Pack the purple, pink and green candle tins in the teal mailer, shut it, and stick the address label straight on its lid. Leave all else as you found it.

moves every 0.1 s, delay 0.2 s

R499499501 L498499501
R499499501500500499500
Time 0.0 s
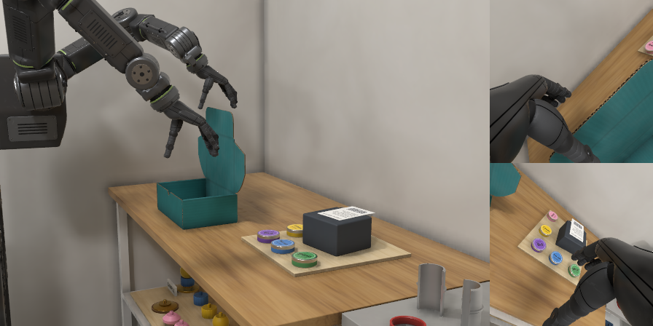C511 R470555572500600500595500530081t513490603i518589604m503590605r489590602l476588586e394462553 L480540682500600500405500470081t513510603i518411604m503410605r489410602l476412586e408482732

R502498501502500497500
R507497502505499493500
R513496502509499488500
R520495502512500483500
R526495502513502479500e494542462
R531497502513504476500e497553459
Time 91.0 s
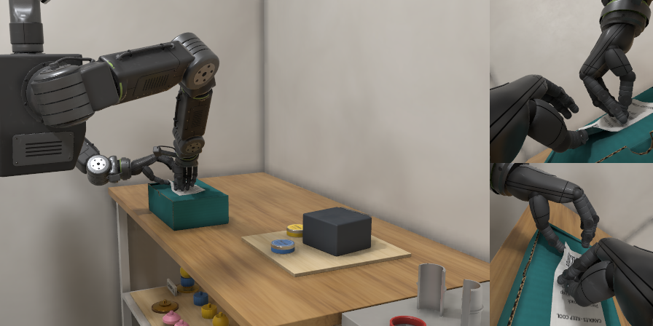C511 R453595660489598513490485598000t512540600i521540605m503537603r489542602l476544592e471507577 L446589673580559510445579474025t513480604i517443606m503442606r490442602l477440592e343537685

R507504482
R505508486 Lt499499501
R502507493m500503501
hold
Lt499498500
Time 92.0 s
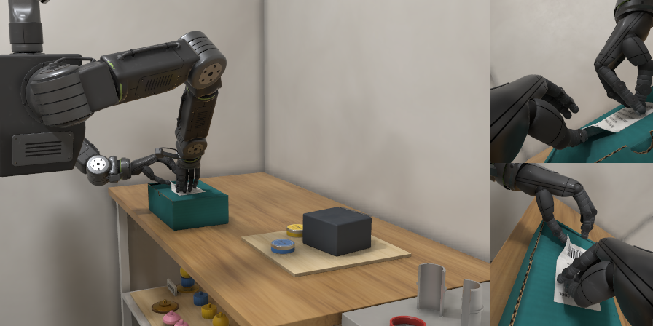C511 R455595655489598513490485598000t512540599i522542605m503538603r489542602l476544592e476506572 L446589673580559510445579474024t512479605i517443606m503442606r490442602l477440592e343537685

L498499503
L496499505
L494499507
L492499509
L492498510t496498500
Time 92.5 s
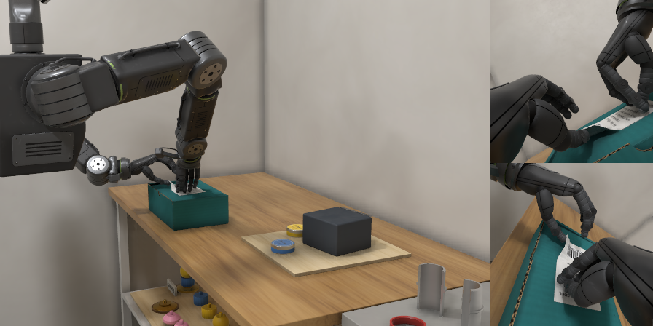C511 R455595655489598513490485598000t512540599i522541605m503538603r489543602l476544592e476506572 L446589674581559510445580474026t515481605i517443606m503442606r490442602l477440592e343537685

L492498508t494497499
L494498506t492496499
Lt490496499
hold
Ri499500500 Lt494498500
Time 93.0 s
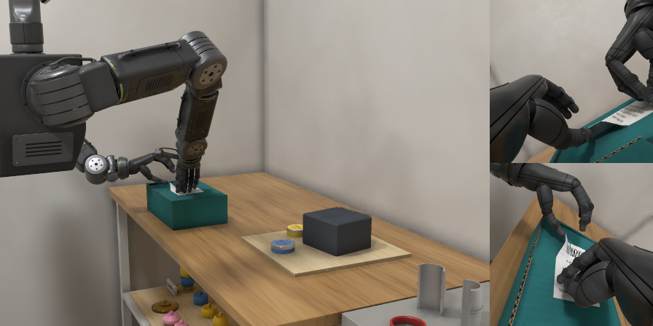C511 R455595655489598513490485598000t512540599i522541605m503538603r490542602l476544592e476506572 L443589677581558510445580474025t517480605i517443606m503442606r490442602l477440592e341535684

Lt501500500
Lt503501500
hold
hold
L501500499
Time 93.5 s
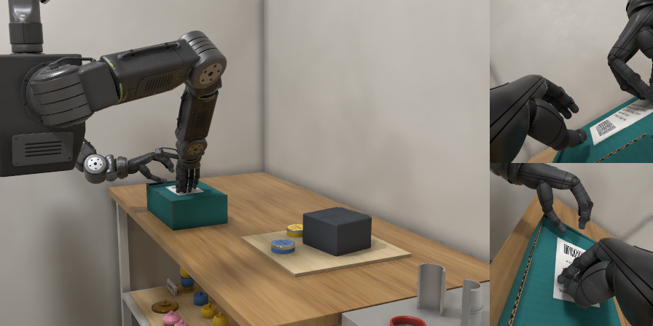C511 R455595655489598513490486598000t512540599i521541605m503537603r490541601l476544592e476506572 L443589678580559510445579474024t513479604i517443606m503442606r490442602l477440592e341535684

hold
hold
Rm499504503
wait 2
R495497508 L494492505t500505500i500494500m500495500r500494500l500495500
R491492517 L488484513t500511500i500489500m500489500r500489500l500489500
R486496525500499501500 L480476523t500512500i500488500m500488500r500488500l500488500
R486504525 L474472530
R489507516 L471469535
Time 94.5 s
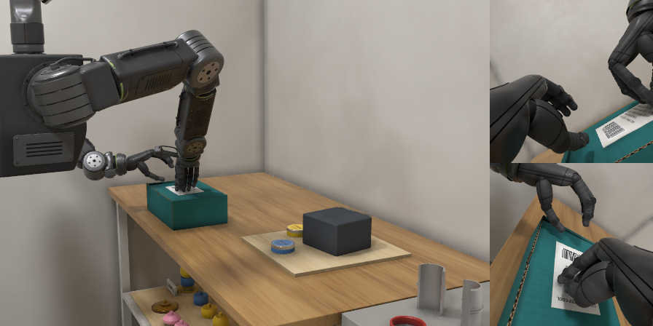C511 R453594659488598513490486599000t512540599i521541605m503538604r489542602l476544592e472505576 L440585682580559510445579474042t512488604i517433606m503433606r490433602l477431592e336530683

R494504508t496495502 L471468536
R494497510 L475473532
R492492517 L480479526
R489497523r500501500 L487487516
R489504523t496495501e480513518 L493493507
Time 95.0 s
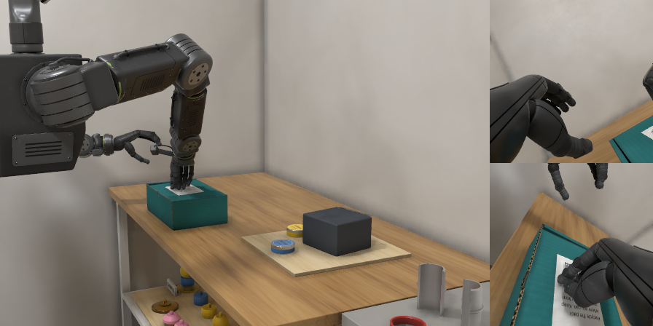C511 R449594666488598513489486598000t512540599i521541605m503538604r489542602l476544592e466507581 L429573696580559509445579474050t512492604i517430606m503430606r490429602l477427592e325518678

R492508515m500503501e487516513
R498504507e495511505
R507497504e500506501
R515491506r500502501e503505499
R521495509e505513499
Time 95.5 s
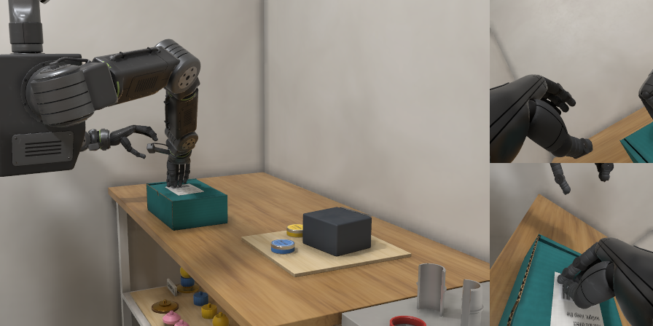C511 R447595672488598513489486598000t513539599i521541605m504537602r490540601l476544592e461510586 L427572697580559510445579474050t512492604i517430606m503430606r490429602l477427592e324517677

R522504508e504520499
R516507504e504521500
R508505501i499499500e502514500
R503504499e501508499
Re499505501
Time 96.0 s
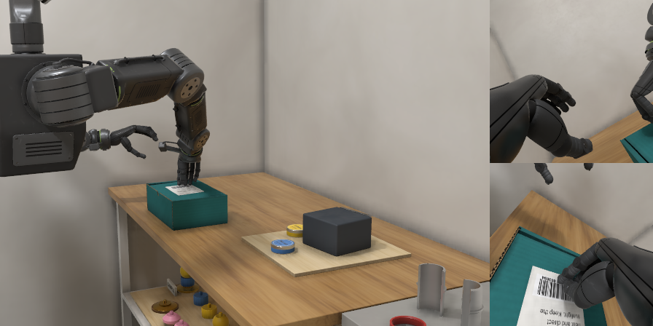C511 R454595676488598513489486598000t512539599i521541605m503538603r490541601l476544592e462515585 L427572698580559510445579474050t512492604i517430606m503430606r490429602l477427592e324517677

L501500500
hold
hold
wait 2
R501490498t495494502i501502500m499506503r499504501l500502500e502494498
R502478495t495483503i502510502m498513504r499510502l499509501e506483492
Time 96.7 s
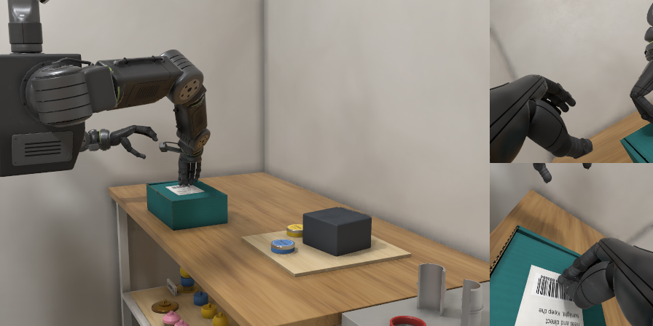C511 R454595676488598513489486598000t512539599i521541605m503537602r490541601l476544592e462516585 L427572698580559510445579474050t512492604i517430606m503430606r490429602l477427592e324517677

R506468482t495472503i502522502m499524504r500518501l499521501e515470484
R509466465t496471502i501525501m499525502r500520500l499521500e522460473
R513470450t500482501i498520499m501517500l501516499e528459464
R516476442m501509499r500510500
R519480439t502499501i498504499m501504499r500506500l501504499
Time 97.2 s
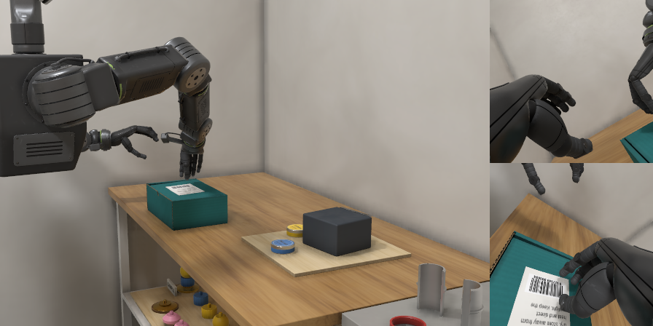C511 R457586670488598513490486598037t507512602i522561607m502562607r489560603l475564593e469503577 L427572698580559509445579474050t512492604i517430606m503430606r490429602l477427592e324517677

R520482438t502501501i498501499
R519482438499499500500
R518482439t502501501
R515484446
R512488456499499501500
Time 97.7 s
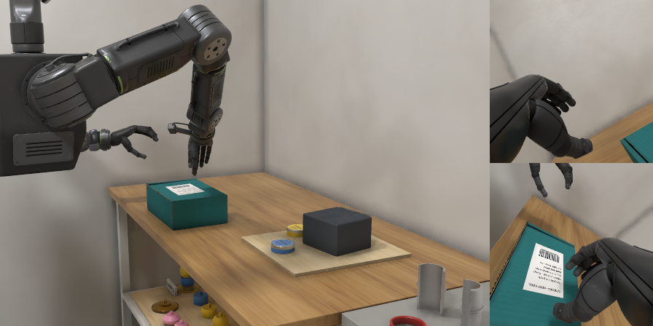C511 R465578647489598514490485598046t510509604i519568606m503568606r489568602l476570592e479492561 L427572698580559509445579474050t512492604i517430606m503430606r490429602l477427592e324517677

R508492472t501501500i499500500
Rt501501500
hold
hold
hold
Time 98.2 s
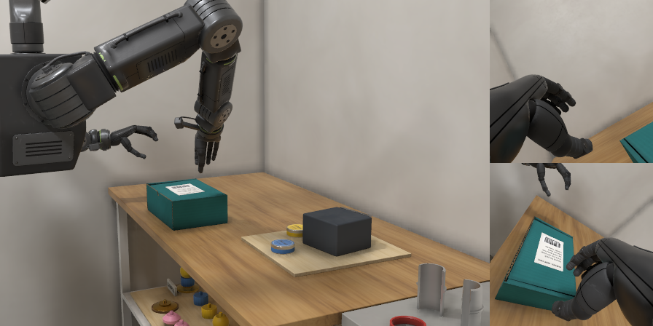C511 R470573631488598513489486598045t511510604i518568605m503568606r489568602l476570592e484487545 L427572698580559510445579474050t512492604i517430606m503430606r490429602l477427592e324517677

hold
hold
hold
R499500498
hold
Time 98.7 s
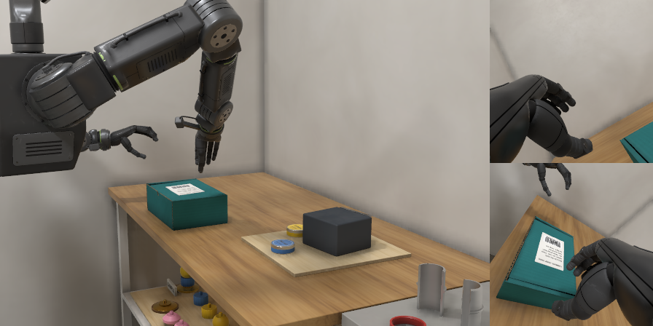C511 R470573631488598512489486598045t512510604i518568605m503568606r489568602l476570592e484487545 L427572698580559510445579474050t512492604i517430606m503430606r490429602l477427592e324517677

hold
hold
hold
hold
hold
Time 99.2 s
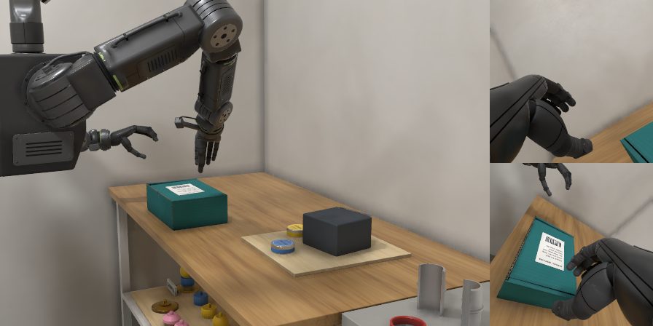C511 R470573631488598512489486598045t512510604i518568605m503568606r489568602l476570592e484487545 L427572698580559510445579474050t512492604i517430606m503430606r490429602l477427592e324517677

done
